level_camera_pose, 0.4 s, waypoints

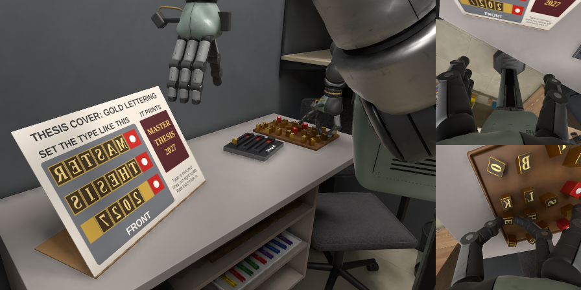R 409 431 1154, -3 100 5, -58 -6 81, 15, tips 0 -17 145, 23 102 129, 0 16 146, -23 102 130. L -28 137 619, 0 100 0, 38 0 92, 126, tips 0 76 145, 23 -74 147, 0 -74 147, -23 -74 147. Base. Camera 1316, 0 39 92, 100 -1 0
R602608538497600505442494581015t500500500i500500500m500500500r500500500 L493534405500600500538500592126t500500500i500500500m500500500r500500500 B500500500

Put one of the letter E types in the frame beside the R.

R602603539497600505441494581000t500515494i500491508m500477489r500489509
